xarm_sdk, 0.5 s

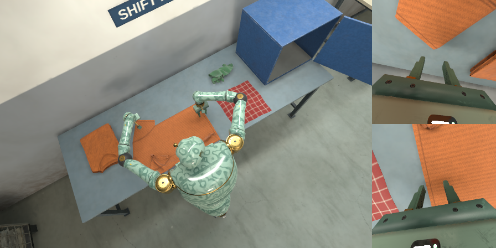R 473 -234 83, -23 1 -97, 0 100 1, 46. L 701 259 120, 40 -1 -92, -1 100 -2, 45. Base. Camera -148 79 1547, 39 -10 -92, -48 -87 -11
right.set_servo_cartesian([473.0, -233.8, 82.7, 179.4, -13.2, 179.9])
right.set_gripper_position(355)
left.set_servo_cartesian([700.8, 258.8, 120.0, -178.8, 23.6, -178.7])
left.set_gripper_position(345)
base.move(0.0, 0.0, 0.0)

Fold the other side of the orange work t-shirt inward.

right.set_servo_cartesian([568.2, -234.8, 70.1, 179.2, -4.9, 179.9])
right.set_gripper_position(332)
left.set_servo_cartesian([721.8, 254.9, 80.8, -178.9, 22.4, -178.8])
left.set_gripper_position(322)
base.move(0.1, 0.0, 0.0)
